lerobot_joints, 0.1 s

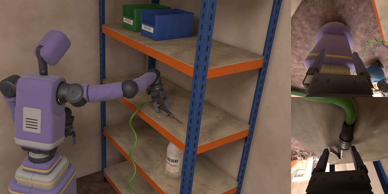R joints -29 103 39 70 76 -102 -64, 302 -527 818, -28 -35 -90, 76 -65 1, 56. L joints 12 0 -52 112 -1 -111 51, 224 -28 573, 0 0 -100, 0 -100 0, 68. Torso joints 158. Camera -1125 -733 1526, 89 18 -41, 22 -97 4
{"right_j1.pos": -28.6, "right_j2.pos": 102.7, "right_j3.pos": 39.4, "right_j4.pos": 69.7, "right_j5.pos": 76.0, "right_j6.pos": -101.8, "right_j7.pos": -64.0, "right_grip.pos": 82, "left_j1.pos": 12.1, "left_j2.pos": 0.1, "left_j3.pos": -51.6, "left_j4.pos": 112.1, "left_j5.pos": -0.7, "left_j6.pos": -111.4, "left_j7.pos": 51.3, "left_grip.pos": 100, "t1.pos": 157.8}

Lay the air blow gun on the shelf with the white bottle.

{"right_j1.pos": -26.5, "right_j2.pos": 100.4, "right_j3.pos": 41.6, "right_j4.pos": 66.0, "right_j5.pos": 79.9, "right_j6.pos": -100.9, "right_j7.pos": -66.6, "right_grip.pos": 82, "left_j1.pos": 12.1, "left_j2.pos": 0.1, "left_j3.pos": -51.6, "left_j4.pos": 112.1, "left_j5.pos": -0.7, "left_j6.pos": -111.4, "left_j7.pos": 51.3, "left_grip.pos": 100, "t1.pos": 157.8}
